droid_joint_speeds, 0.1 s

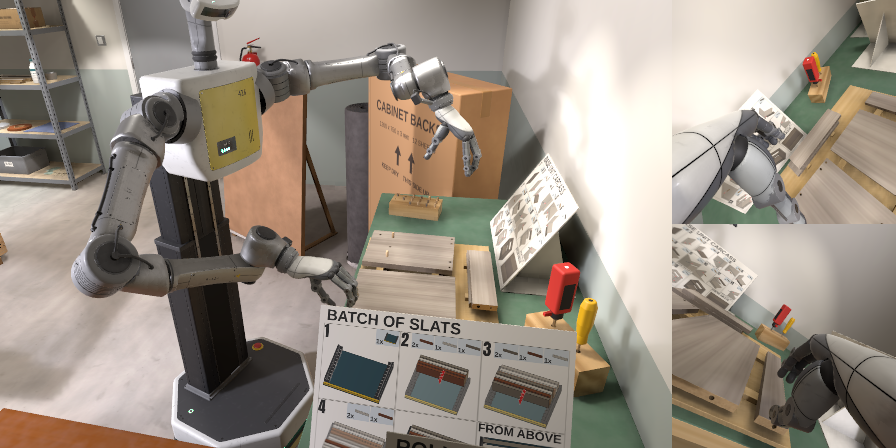R joints 29 58 -75 120 -28 -56 97, 560 -179 832, 44 11 -89, 87 17 46, 41, tips 14 22 134, 25 79 135, 6 80 135, -12 81 131. L joints 80 64 -71 111 71 -75 67, 674 211 1066, -18 -2 -98, -98 3 18, 104, tips 9 10 133, 25 -112 135, 7 -113 135, -11 -113 131. Torso joints 858. Base. Camera 1031 -982 1509, -46 77 -45, 87 50 -3

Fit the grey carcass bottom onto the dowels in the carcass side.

[-0.52, -0.32, 0.08, -0.32, -1.66, 0.00, 0.70, 0.60, 0.000, 0.000, 0.000, 0.000, 0.000, 0.000, 0.000, 0.000, 0.000, 0.000, 0.000, 0.000, -0.08, -0.49, -0.19, -0.24, -0.35, -0.07, 0.51, 0.00, 0.000, 0.000, 0.000, 0.000, 0.000, 0.000, 0.000, 0.000, 0.000, 0.000, 0.000, 0.000, -0.007, 0.000, 0.000, 0.00]
